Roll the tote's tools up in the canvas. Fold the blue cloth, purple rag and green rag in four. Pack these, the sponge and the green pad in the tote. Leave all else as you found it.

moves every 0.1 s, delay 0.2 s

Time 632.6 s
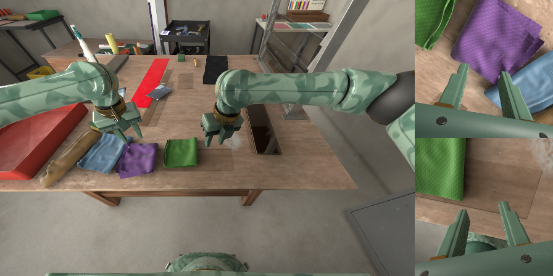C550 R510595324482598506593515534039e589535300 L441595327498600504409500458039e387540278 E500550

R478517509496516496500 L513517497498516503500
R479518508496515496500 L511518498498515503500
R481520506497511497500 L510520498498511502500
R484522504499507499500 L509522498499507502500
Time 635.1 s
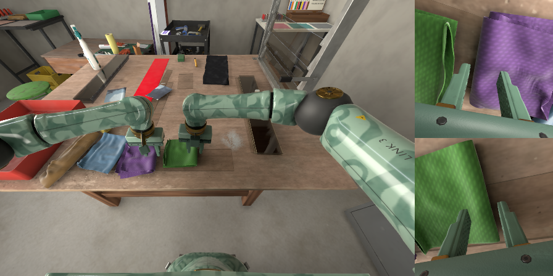C550 R493617330491600500600509500036e563545303 L451618325491600499401491492036e397553285 E500550

hold
R500501499
hold
hold
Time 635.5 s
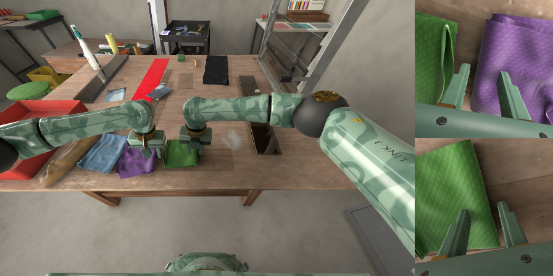C550 R493619330491600500600509500036e563546303 L451620325491600499401491492036e398554285 E500550

L500500500
hold
R500500500 L500501500
R500501500 L500501499
L500501499
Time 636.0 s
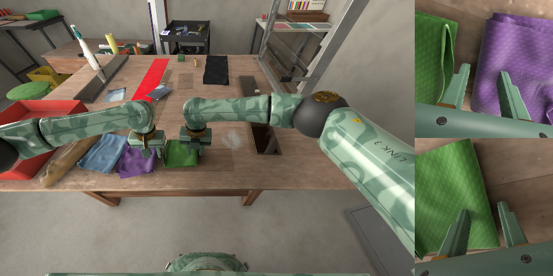C550 R493619330491600500600509500036e563546303 L451620325491600499401491492036e398554285 E500550

R500501499 L500501499
R500501499 L499502500
R500502499
R500501500 L500501499
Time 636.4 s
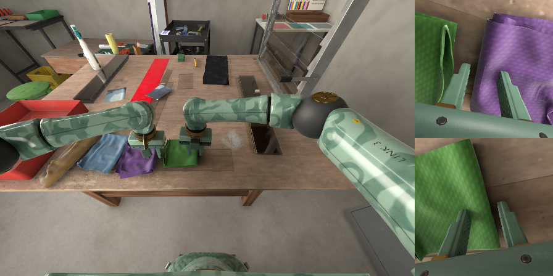C550 R493620330491600500600509500036e563547303 L451621325491600499401491492036e398555285 E500550

R500501500 L500501499
R500501500500500500492 L500502499500500500493
R499501500 L498502500
R497501500500500500491 L497501500500500500494
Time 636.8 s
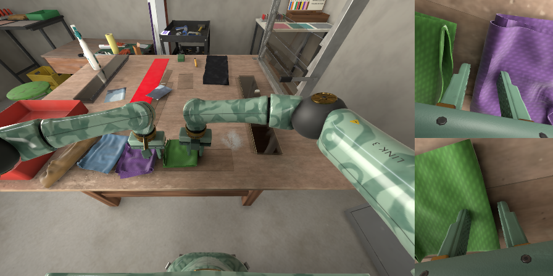C550 R493620330491600500600509500036e562547303 L451621325491600499401491492034e398555285 E500550

R496500500 L496501499
R496501499500500500492 L496501499500500500490
R496501499 L496501499500500500490
R496501499500500500495 L497502499500500500496
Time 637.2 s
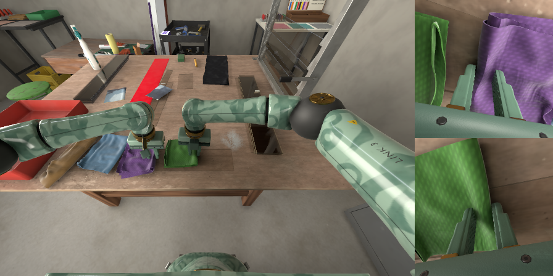C550 R492620330491600500600509500015e562547303 L450621325491600499401491492015e397555285 E500550

R497501500 L496501499
R497501500500500500494 L496501499500500500494
R497501500500500500494 L496501500500500500494
R496501499500500500495 L496503499
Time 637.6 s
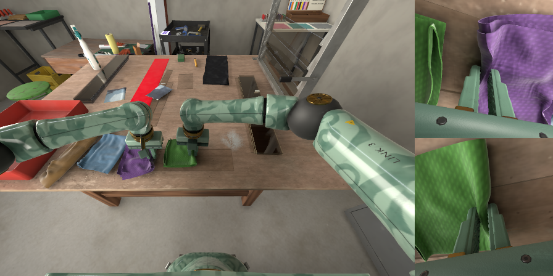C550 R491620330491600500600509500010e560548303 L449621325491600499401491492007e396555284 E500550

R497501499500500500495 L496502499
R498501499500500499495
R499501500 L499501500
R499501500500500500500 L499501500500500500490
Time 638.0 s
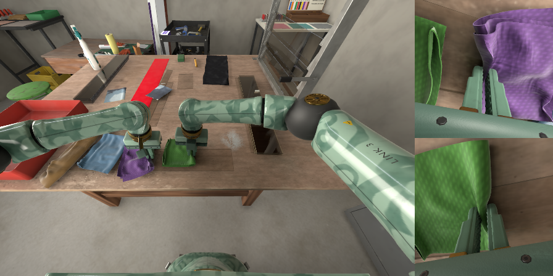C550 R490620330491600500600509500010e559548303 L448621325491600499401491492006e395555283 E500550

hold
hold
hold
hold
hold
